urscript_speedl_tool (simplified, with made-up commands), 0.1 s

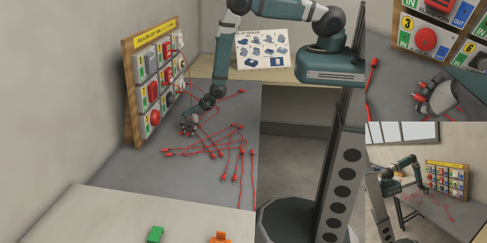R 1 627 1139, -14 94 -30, -86 3 50, 11, tips 15 28 125, 16 65 125, 7 43 74. Base. Camera 1442, -2 45 89, 100 4 0

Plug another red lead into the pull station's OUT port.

speedl(in_tool([0.000, 0.000, 0.000, 0.00, 0.00, 0.00]), a=5)
rq_move(237)
set_thumb([0.000, 0.060, 0.000])
set_index([0.008, -0.041, 0.015])
set_middle([0.000, 0.000, 0.000])
set_base([0.000, 0.000, 0.00])
